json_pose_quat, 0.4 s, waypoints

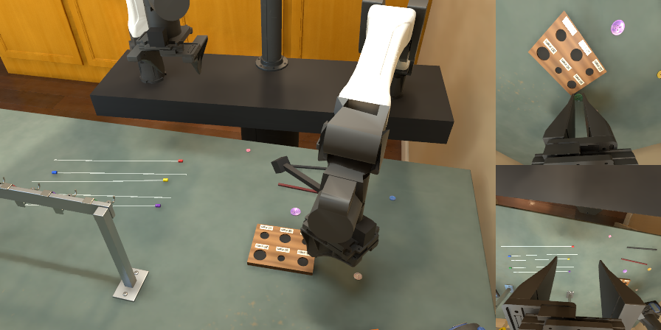R 252 -140 1004, 6 2 -100, -2 100 2, 75. L 537 160 844, 9 0 -100, -81 58 -7, 15. Camera 980 160 1436, -72 -17 -67, -19 98 -5
{"right": {"position": [0.252, -0.140, 1.004], "rotation": [0.030, -0.010, 0.999, 0.012], "gripper": 0.075}, "left": {"position": [0.537, 0.160, 0.844], "rotation": [0.041, -0.460, 0.887, -0.020], "gripper": 0.015}}

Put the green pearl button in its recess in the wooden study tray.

{"right": {"rotation": [0.028, -0.009, 0.999, 0.016]}, "left": {"position": [0.538, 0.141, 0.839], "rotation": [0.028, -0.575, 0.817, -0.020], "gripper": 0.012}}
